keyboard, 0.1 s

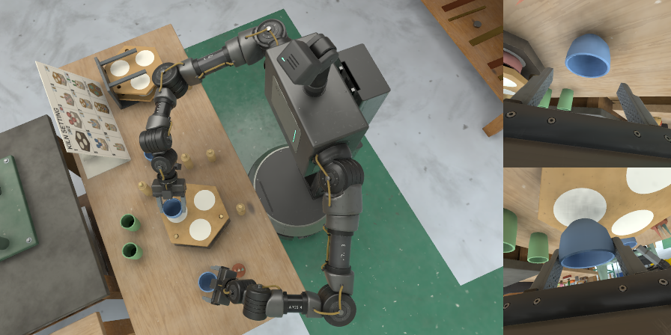R -311 1351 313, 1 79 -61, 100 0 1, 71. L -173 1409 56, -59 79 15, -24 0 -97, 96. Base. Camera 1495, -2 94 33, 100 2 0

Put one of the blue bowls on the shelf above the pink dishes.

R> x10
